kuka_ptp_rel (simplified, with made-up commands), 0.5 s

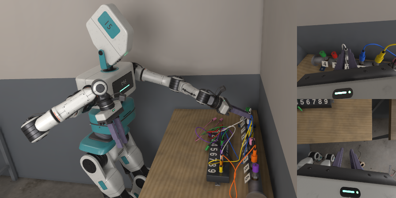R joints 149 88 -117 132 -78 102 -136, 335 -361 1049, 25 0 -97, 0 -100 0, 27. L joints 73 9 -70 59 8 -77 77, 769 168 974, 79 39 -48, 44 -90 0, 12. Torso joints 339. Base. Camera 942 -1180 1659, -45 81 -39, 89 44 -11

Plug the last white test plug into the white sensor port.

R: PTP_REL {A1 0.00, A2 0.10, A3 -0.01, A4 0.07, A5 -0.05, A6 0.01, A7 -0.02}
L: PTP_REL {A1 0.95, A2 0.25, A3 -1.36, A4 -0.13, A5 1.54, A6 0.23, A7 0.77}
L: GRIP(0.1)
